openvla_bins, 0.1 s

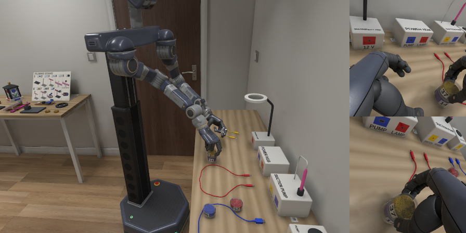R 202 187 1163, 6 90 42, 69 27 -68, 42, tips 15 15 124, 24 72 125, 6 72 125, -10 43 56, -22 42 51. L 235 102 1267, -18 87 -45, -96 -6 26, 69, tips 15 -5 124, 23 -88 125, 6 -89 125, -10 -40 66, -21 -39 60. Base. Camera 729, -5 -91 -42

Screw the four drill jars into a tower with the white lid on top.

128 128 128 129 145 136 72 128 128 128 128 128 128 128 128 128 128 128 128 128 128 128 128 128 128 128 128 128 184 128 128 128 128 128 128 128 128 128 128 128 128 128 128 128 128 128 128
